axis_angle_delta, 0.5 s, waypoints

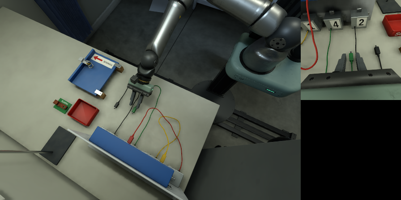R 499 -425 49, 77 2 -64, 2 -100 0, 26. Camera 645 -222 733, -28 -20 -94, -48 88 -5

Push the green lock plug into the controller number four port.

position: 1.3 0.1 -2.9; rotation: 0.44 0.37 -0.82 0.1
